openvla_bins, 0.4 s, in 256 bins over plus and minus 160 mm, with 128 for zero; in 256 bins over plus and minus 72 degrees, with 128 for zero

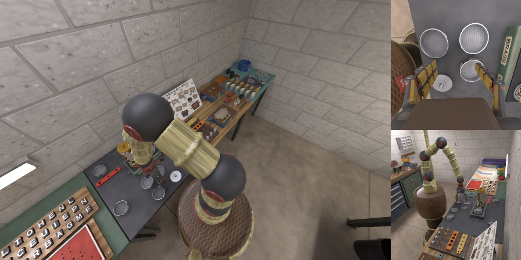R -252 315 859, 0 61 79, -76 -51 40, 96. Base. Camera 961, 0 -62 -79

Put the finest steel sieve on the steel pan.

139 172 108 128 128 128 185 128 128 128
